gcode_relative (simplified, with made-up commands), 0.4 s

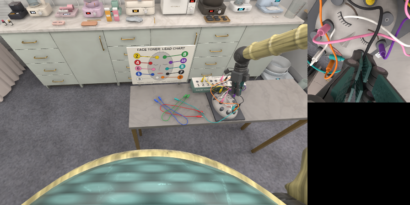R 710 -507 131, -28 -18 -94, 55 -84 0, 3. Base. Camera 125 -1 807, 60 0 -80, 0 -100 0

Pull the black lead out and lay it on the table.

G91 G1 X0.2 Y-0.7 Z33.6 A0.0 B0.0 C0.0 S0.0
